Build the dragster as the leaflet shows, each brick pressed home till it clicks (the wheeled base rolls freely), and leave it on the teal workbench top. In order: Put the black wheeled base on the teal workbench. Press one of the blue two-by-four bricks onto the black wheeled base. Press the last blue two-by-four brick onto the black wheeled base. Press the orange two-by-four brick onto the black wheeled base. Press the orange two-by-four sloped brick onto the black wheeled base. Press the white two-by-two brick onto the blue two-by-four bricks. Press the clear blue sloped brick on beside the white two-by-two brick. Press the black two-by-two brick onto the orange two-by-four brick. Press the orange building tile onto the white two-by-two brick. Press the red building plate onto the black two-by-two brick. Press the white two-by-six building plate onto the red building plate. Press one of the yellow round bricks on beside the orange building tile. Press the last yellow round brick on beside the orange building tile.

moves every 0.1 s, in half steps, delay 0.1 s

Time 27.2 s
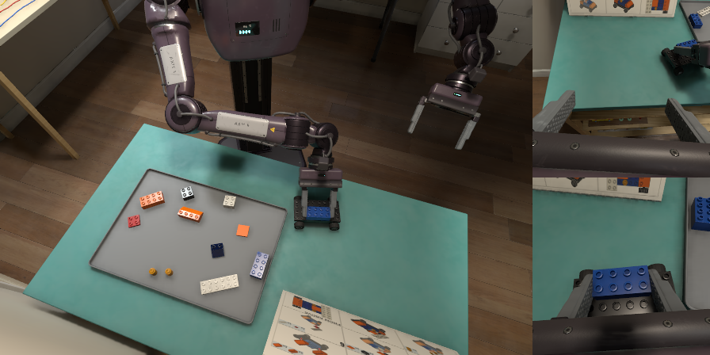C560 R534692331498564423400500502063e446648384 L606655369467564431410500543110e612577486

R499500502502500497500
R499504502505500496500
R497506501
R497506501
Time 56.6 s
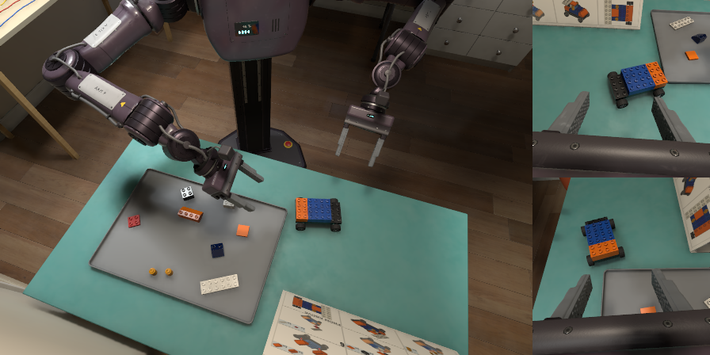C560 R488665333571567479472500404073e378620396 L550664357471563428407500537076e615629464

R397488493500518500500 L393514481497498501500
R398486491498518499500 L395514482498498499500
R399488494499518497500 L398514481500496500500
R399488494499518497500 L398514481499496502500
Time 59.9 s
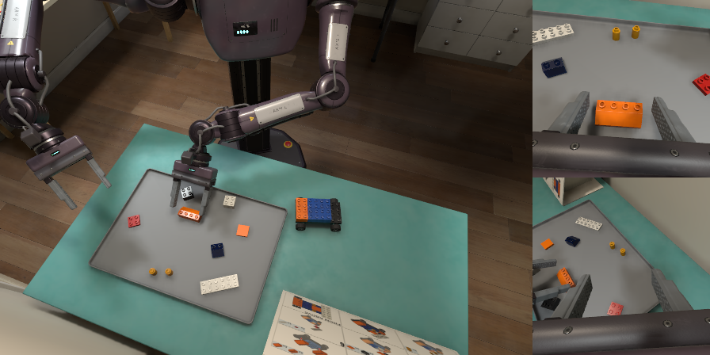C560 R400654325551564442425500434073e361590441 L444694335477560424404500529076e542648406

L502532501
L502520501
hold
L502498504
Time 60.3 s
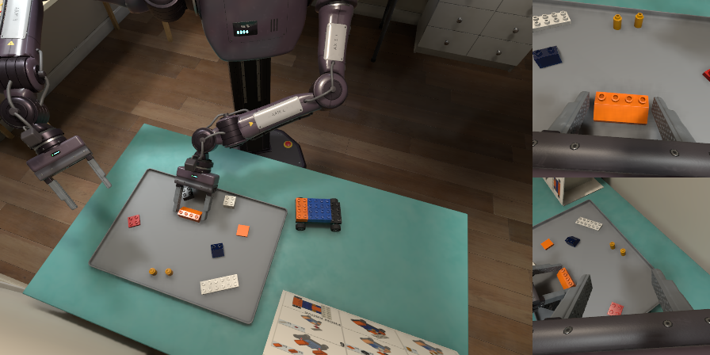C560 R400655325551564442425500434073e361590441 L444699334477560424404500529076e541648406

L502498504500500500476
hold
hold
hold
hold
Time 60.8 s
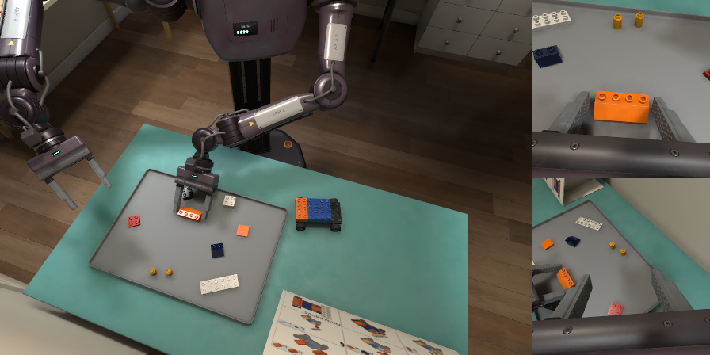C560 R400655325551564442425500434073e361590441 L444699334477560424404500529076e541648406

hold
L501496503
L501488503
L502478504
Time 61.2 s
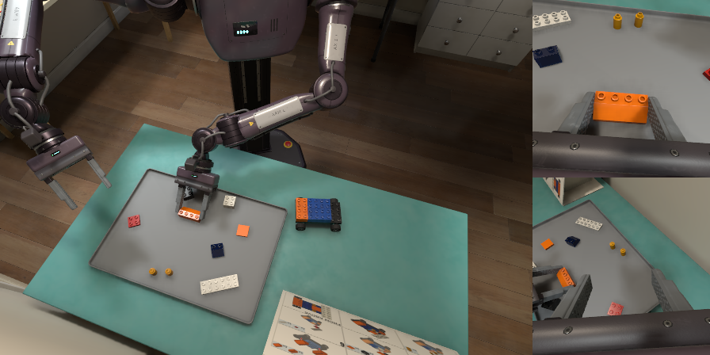C560 R400655325551564442425500434073e361590441 L444699334477560424404500529062e541648406

L503468502
L506458502
L523452501498508499500
L545454500500516500500
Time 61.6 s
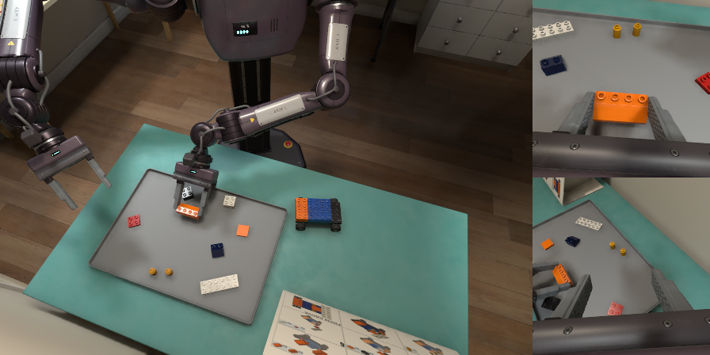C560 R400655325551564442425500434073e361590441 L445691335476560424405500530062e546648405

L569468500500526500500
L585482500499532502500e604504524
L592490502499534502500
L593496503500536500500
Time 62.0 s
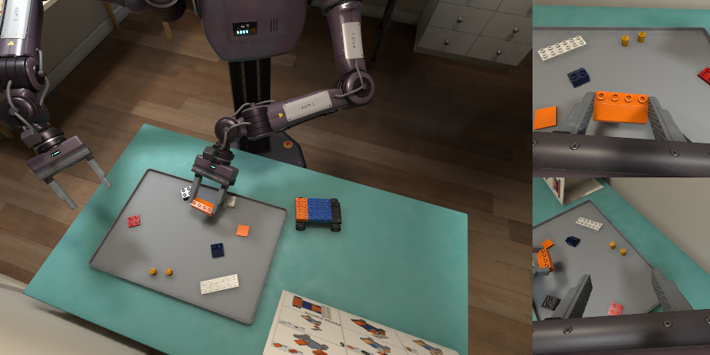C560 R400654325551564442425500434073e361590441 L459685334464560429411500546062e562648408

L592496502500536500500
L592496502502536501500
L593494500502534501500
L594494501500534500500
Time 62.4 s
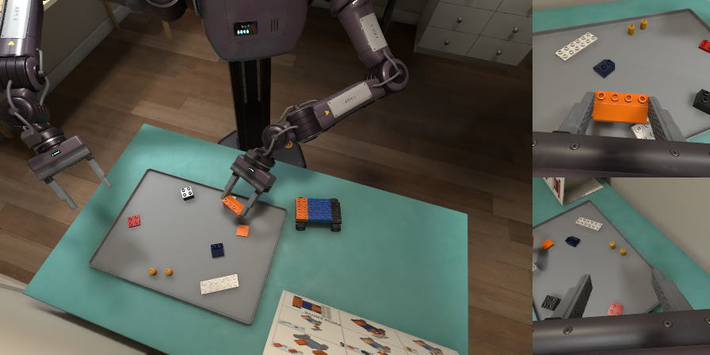C560 R400654325551564442425500434073e361590441 L482684335444560443429500570062e587641417

L595496504500536500500
L596496503500536500500
L594496501500534500500
R501498503 L594496501500534500500
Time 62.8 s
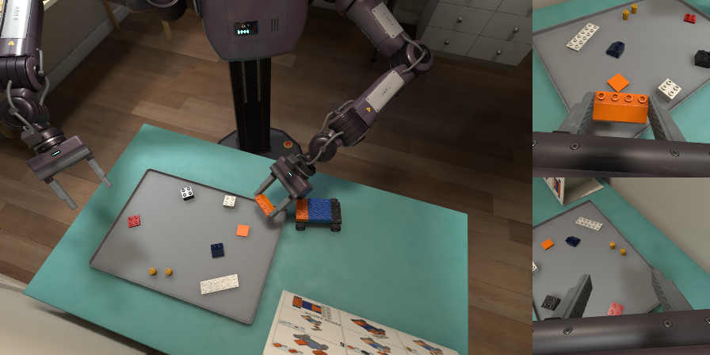C560 R400654325551564442425500434073e361590441 L502683335431560459450500586062e598633422

L595496504500536500500
L597496505500536500500
L597496505501536498500
L595496504501534498500
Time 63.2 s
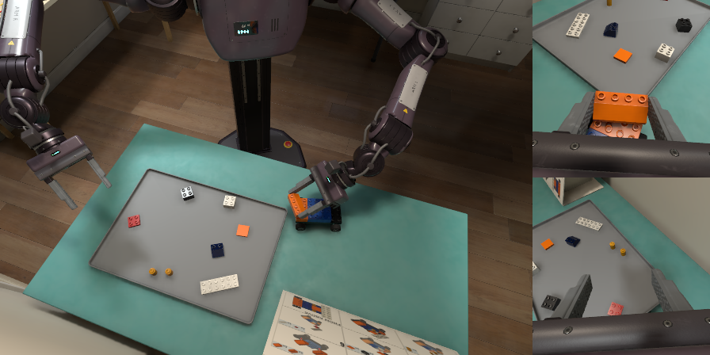C560 R400654325551564442425500434073e361590441 L524683336423560479475500597062e601624421

L590498504502534501500
L583504504502530501500
L561508501498522499500e462454452
L538514501499514497500e470464466
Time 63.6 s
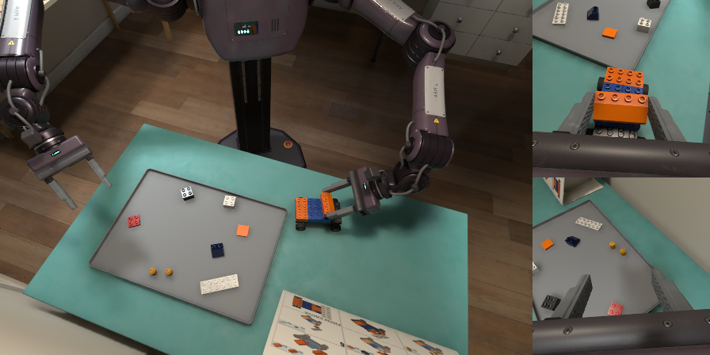C560 R400654325551564442424500434073e361590441 L541683337419559497496499600062e597616413

L519512503
L507508504
hold
hold
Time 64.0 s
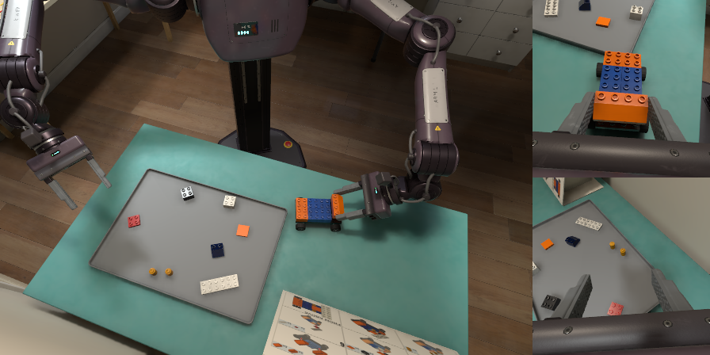C560 R400654325551564442425500434073e361591441 L546685337420560502502500600062e594612409

hold
hold
hold
L498498503
hold
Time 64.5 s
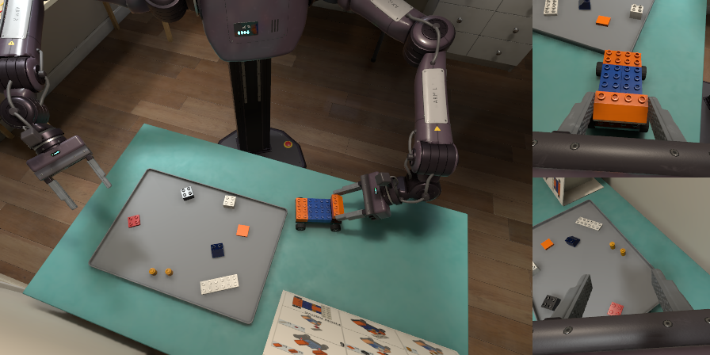C560 R400654325551564442425500434073e361591441 L546685337420560502502499600062e594612409

hold
hold
L503504502497502501500
L503508502
L501512503e492500497
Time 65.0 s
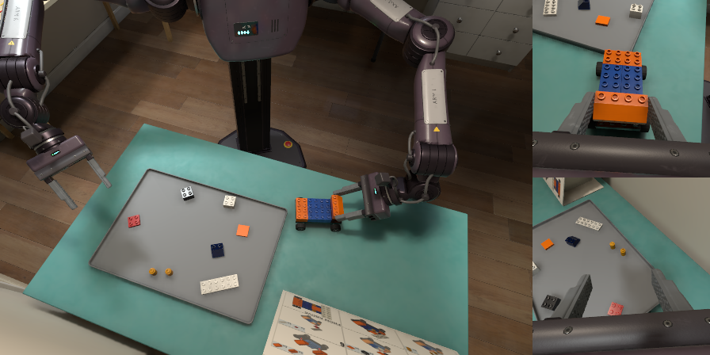C560 R400654325551564442425500434073e361591441 L546686336420560502503501600062e593612409

L501516503e495498497
L501516503
L498514503
L498510503
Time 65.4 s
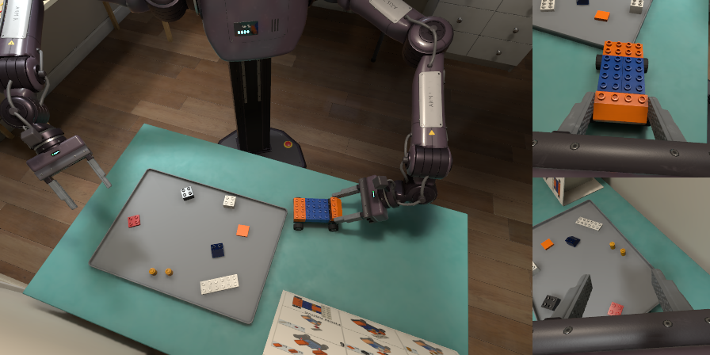C560 R400654325551564442425500434073e361590441 L546690336420560502503501600062e593612409

L501506503
L501506503e497498498
L502510504499500497500
L504518505
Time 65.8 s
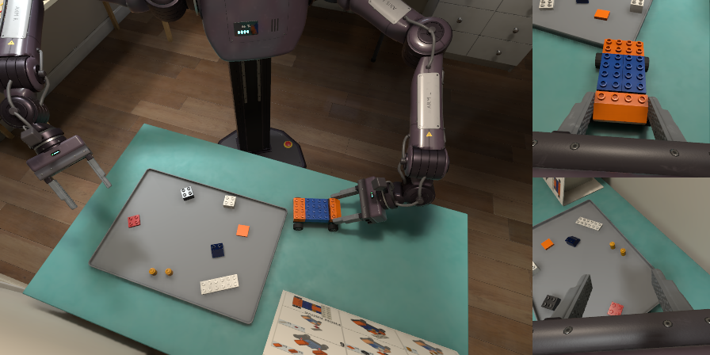C560 R400654326551564442425500434073e361590441 L545691336420560502503500600062e593612409

L505528508499500494500
L506538509498500492500
L506544509499500490500
L506546509
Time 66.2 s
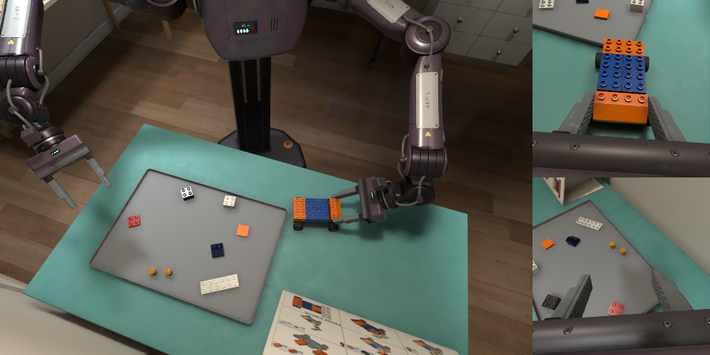C560 R400654326551564442425500434073e361590441 L545691336420560502503501600062e592612408

hold
hold
hold
hold
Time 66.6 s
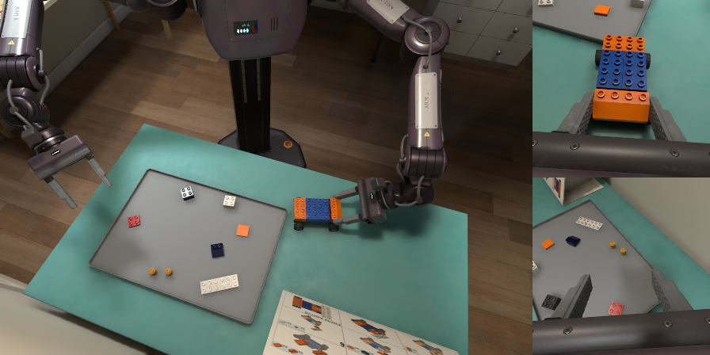C560 R400655325551564442425500434073e360591440 L546693336421561502503501600063e592613408

L498508506501498498500
L500490504502498501500
L499482502
L501480503
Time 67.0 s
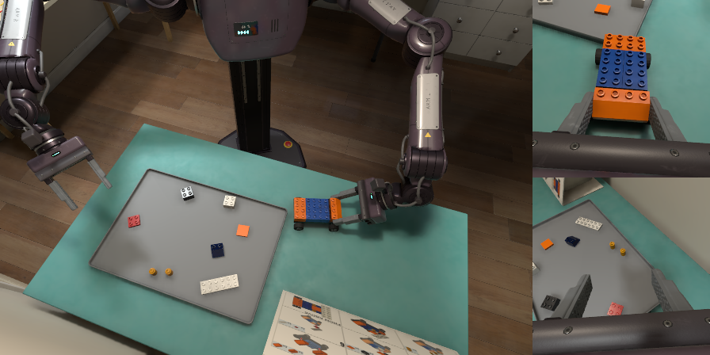C560 R400655325551564442425500434073e361591441 L546692336420560502502500600063e593613409

L501488506
hold
hold
hold
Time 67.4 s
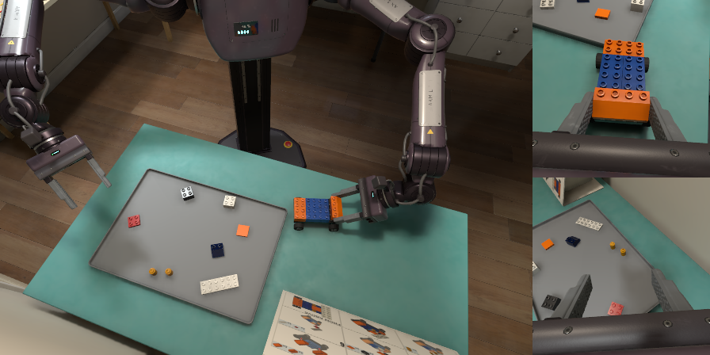C560 R400654325551564442425500434073e361590441 L546690336420561502502500600063e594611409

hold
L498502503498502499500
L495504504498502496500
L494508501
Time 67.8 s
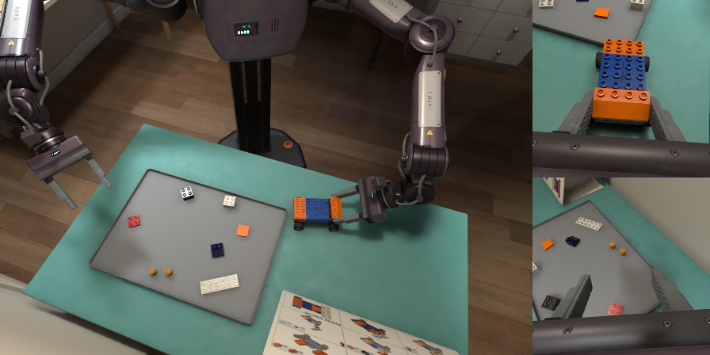C560 R400654325551564442425500434073e361590441 L545691336421562502504501600063e593611409

L497512501
L500512504
L501508503
L501506503
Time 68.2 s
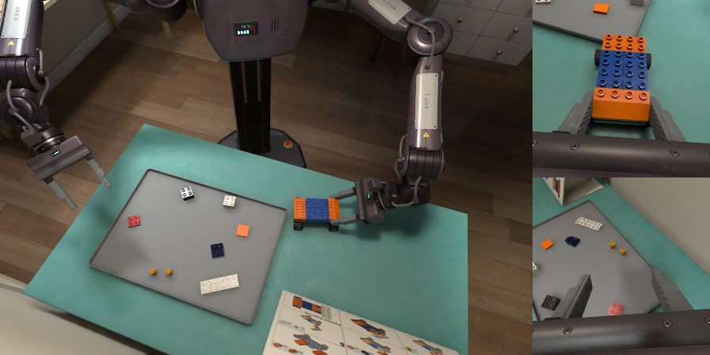C560 R400654325551564442425500434073e361590441 L544693336421562502503501600063e592612409

L502510504
L504518505499500497500
L505528508499498494500
L505536508498498492500
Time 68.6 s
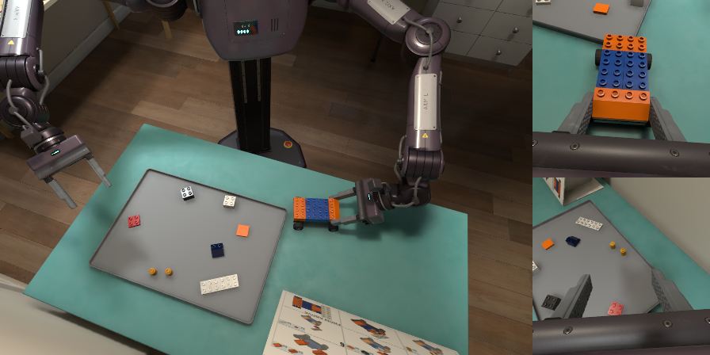C560 R400654326551564442425500434073e361590441 L545693336421561502503501600063e592613408

L506544509
L506544509
L506544509501500491500
hold
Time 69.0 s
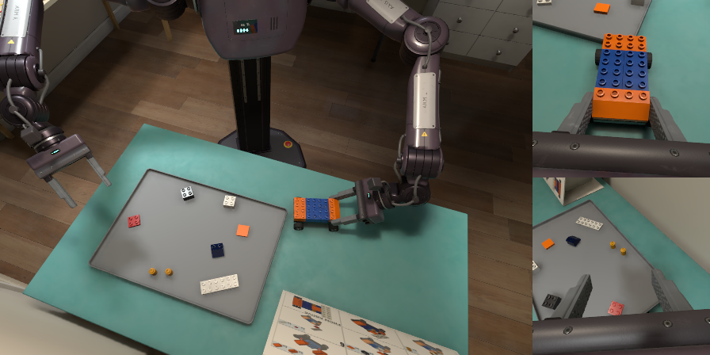C560 R400654326551564442425500434073e360591440 L545693336421562501503503600063e592613408

hold
hold
L503544509
L505548510499500490500
